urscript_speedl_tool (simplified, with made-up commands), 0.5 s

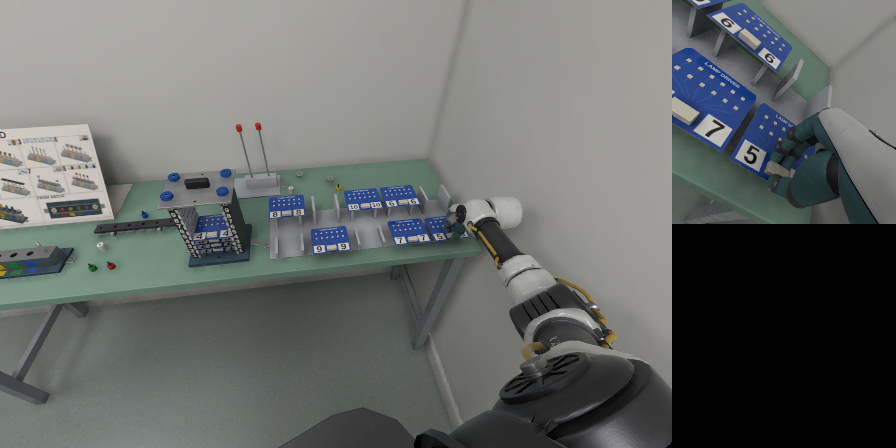R 350 674 625, -1 100 6, -14 -6 99, 9, tips 15 33 125, 24 57 126, 7 58 125, -10 40 63, -21 39 57. Base. Head -28 45. Camera 713, 0 71 70, 100 0 0

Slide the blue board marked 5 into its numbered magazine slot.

speedl(in_tool([0.006, -0.003, -0.072, 0.00, 0.00, 0.00]), a=5)
rq_move(255)
set_thumb([0.000, 0.000, 0.000])
set_index([0.000, 0.000, 0.000])
set_middle([0.000, 0.000, 0.000])
set_ring([0.000, 0.000, -0.009])
set_little([0.000, 0.002, -0.008])
set_base([0.000, 0.000, 0.000])
set_head([0.00, 0.00])
